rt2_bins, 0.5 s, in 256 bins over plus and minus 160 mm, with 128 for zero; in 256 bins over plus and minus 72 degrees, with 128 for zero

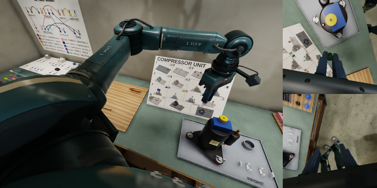R 366 -329 278, -1 0 -100, -57 -82 1, 48. L 501 142 232, 0 1 -100, -97 24 0, 13. Base. Head 48 41. Camera 85 63 551, 50 56 -66, 75 -67 0

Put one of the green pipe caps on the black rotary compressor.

0 128 128 128 128 128 128 145 139 41 138 128 128 143 255 128 128 128 128 128
